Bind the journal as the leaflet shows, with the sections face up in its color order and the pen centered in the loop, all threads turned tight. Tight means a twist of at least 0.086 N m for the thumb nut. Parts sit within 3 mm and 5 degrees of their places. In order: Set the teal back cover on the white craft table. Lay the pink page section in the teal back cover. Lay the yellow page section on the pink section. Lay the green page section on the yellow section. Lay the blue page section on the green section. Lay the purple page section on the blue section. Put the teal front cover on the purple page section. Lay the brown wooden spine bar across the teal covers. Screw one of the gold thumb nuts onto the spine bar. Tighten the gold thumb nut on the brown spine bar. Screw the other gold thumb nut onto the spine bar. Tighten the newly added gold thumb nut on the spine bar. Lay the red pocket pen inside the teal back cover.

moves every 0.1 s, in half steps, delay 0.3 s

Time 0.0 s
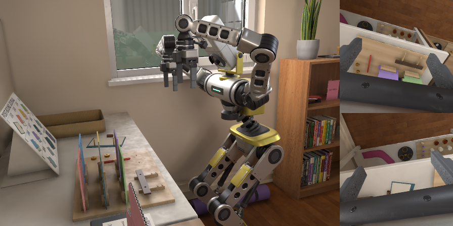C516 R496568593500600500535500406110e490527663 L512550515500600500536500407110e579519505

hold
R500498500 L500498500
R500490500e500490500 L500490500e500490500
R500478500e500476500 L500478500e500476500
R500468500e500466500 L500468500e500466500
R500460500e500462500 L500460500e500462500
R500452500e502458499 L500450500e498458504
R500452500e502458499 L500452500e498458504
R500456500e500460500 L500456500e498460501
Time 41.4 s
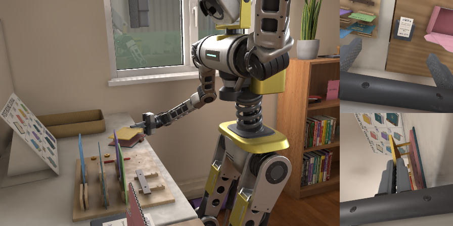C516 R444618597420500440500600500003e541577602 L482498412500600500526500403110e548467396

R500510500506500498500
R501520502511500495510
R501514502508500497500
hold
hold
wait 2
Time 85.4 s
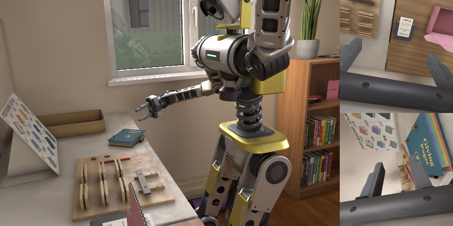C516 R452600593430522432516598515042e555566608 L482498412500600500526500403110e548467396

R493492373516454502500
R499492374519452504500
R503492376523450506500
R508492380526448507500
R513492384528448510500
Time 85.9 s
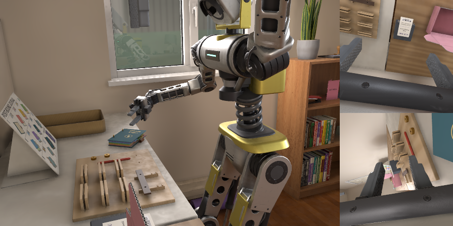C516 R449597562461528412505596528042e542565612 L482498412500600500526500403110e548467396

R517494391529448512500e404506477
R519496394530446514500e404524455
R523494392532442520500e398526440
R529494390535440525500e394524421
R535496389535436527500
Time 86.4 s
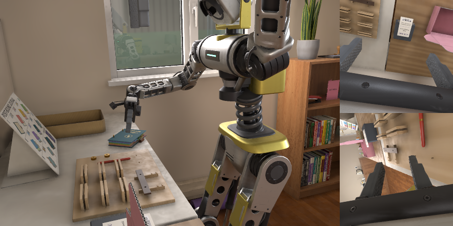C516 R452595526507552415474583549042e511563610 L482498412500600500526500403110e548467396

R536498390534434530500
R537502392533434536500
R538504394531434540500
R538510394527432542500
R538516394526432543500
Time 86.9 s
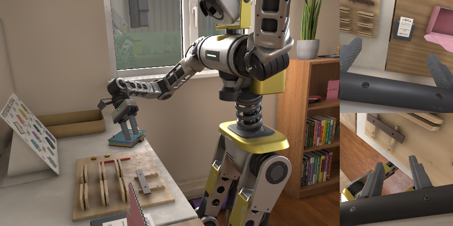C516 R462595496531581451425553540042e482568582 L482498412500600500526500403110e548467396

R536524398524434544500
R530530404523438542500
R520532425520448535500
R512530449518462527500
R504522473511478517500
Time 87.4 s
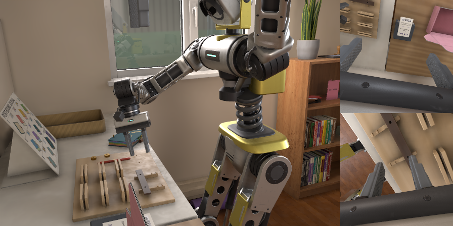C516 R471600468513599490401512490042e470561544 L482498412500600500526500403110e548467396

hold
hold
R499524513
R494546523e509526528
R492554524
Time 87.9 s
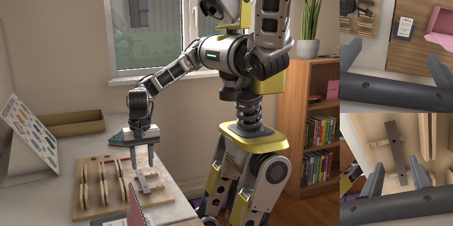C516 R472605460500600500404500472042e471558532 L482498412500600500526500403110e548467396

R494552520
R497548514
R499540506500502500500
R498522501
hold
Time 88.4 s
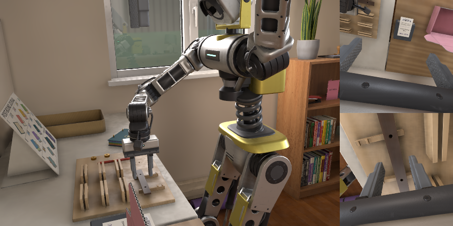C516 R471617466500600500404500472042e473563537 L482498412500600500526500403110e548467396

R500500500
R500500500500500500460
R500500500500500500460
R502500499500500500462
hold
hold
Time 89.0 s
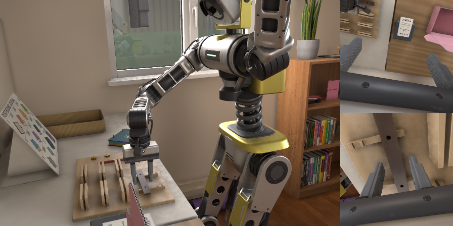C516 R471621466500600500404500473023e474565538 L482498412500600500526500403110e548467396

hold
R498466501
R497438509
R480452546500502500500
R463480586500506500500
R449486605500512500500
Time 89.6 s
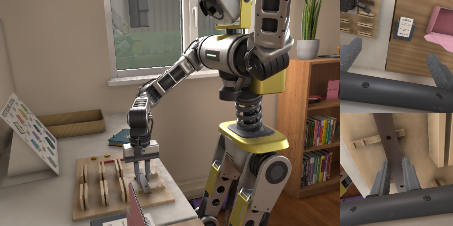C516 R471616466500600500404500473021e472562539 L482498412500600500526500403110e548467396

R444482608502516499500e496490600
R448482611502516499500
R456488615502518499500
R461492619500520500500
R465498621500518500500
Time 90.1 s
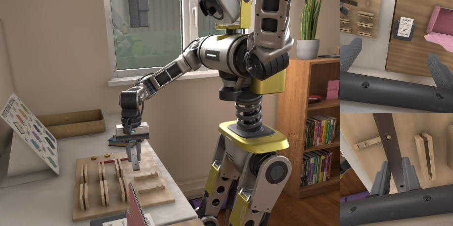C516 R459609491500600500402500482021e470559565 L482498412500600500526500403110e548467396

R467502622500518500500
R471506620502518499500
R471508620502518499500
R471508620500520500500
R472508621500522500500
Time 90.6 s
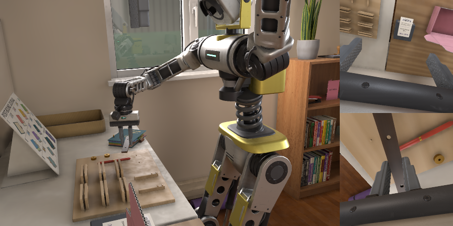C516 R450608521500600499400500498021e476554589 L482498412500600500526500403110e548467396

R473510620500522500500
R474510613500522500500
R475508605500520500500
R480506587501518502500
R485504565503516501500
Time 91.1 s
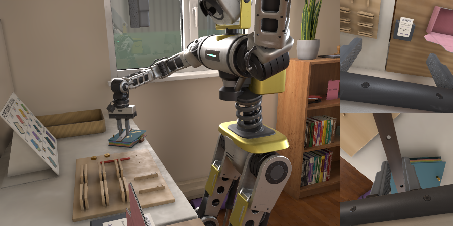C516 R442610558500600499402501520021e491542611 L482498412500600500526500403110e548467396

R490502535
R495500510500502500500
hold
hold
R502500499
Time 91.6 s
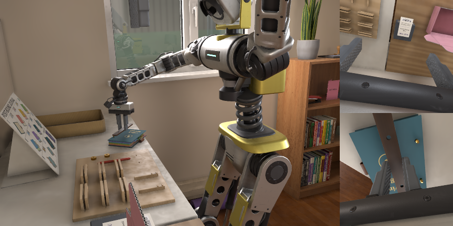C516 R438612575500600500405500532021e495539614 L482498412500600500526500403110e548467396

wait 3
R483506518
R466512536
R463514539
R470514531500502500500
R482512519
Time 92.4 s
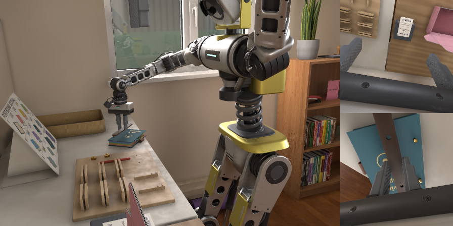C516 R436612577500600500405500532021e495539614 L482498412500600500526500403110e548467396

R493512507
R499512503
R501512502
R500516500
R500520500
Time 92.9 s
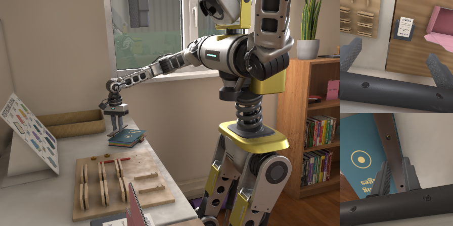C516 R430616584500600500406501533021e493541612 L482498412500600500526500403110e548467396

hold
R500504500
hold
hold
R502500499500500500515
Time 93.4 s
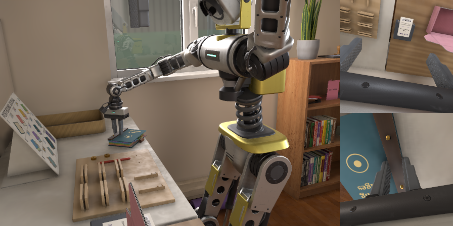C516 R430620584500600500406500533021e493543611 L482498412500600500526500403110e548467396

hold
R500500500
hold
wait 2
R499470498500498500500
R498446494500490500503
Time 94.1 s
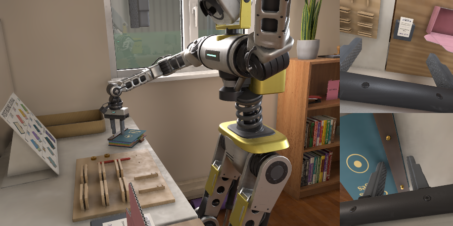C516 R430620584500600500406500533036e493543611 L482498412500600500526500403110e548467396

R495456477500470500500
R493480452500448500500
R487498422500426500500
R485504404500412500500
R490504404500406500500
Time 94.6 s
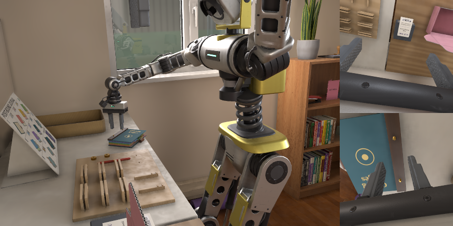C516 R429611578500600500401500511039e491541611 L482498412500600500526500403110e548467396

R497502411500404500500
R501498421500404500500
R503494428500402500500
R503494428498400501500
R504494426500402500500
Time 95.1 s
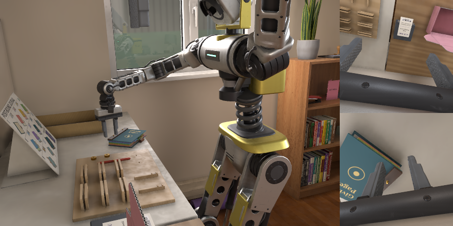C516 R427612555500600500422500437039e483546602 L482498412500600500526500403110e548467396

R503496424500412500500
R498500425500422500500
R496502436500438500500
R497500452500456500500
R500500474500478500500
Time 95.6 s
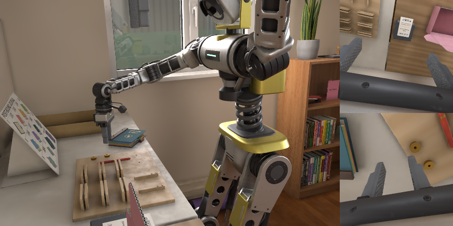C516 R427611533500600500508500400039e473548588 L482498412500600500526500403110e548467396

hold
hold
R502528503
R506556506
R505562504
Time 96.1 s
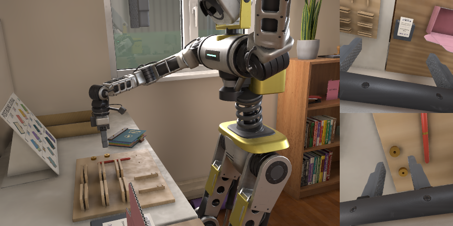C516 R427611526500600501528500404039e471549583 L482498412500600500526500403110e548467396

R502550503
R501528502
hold
hold
R500500500498500501461
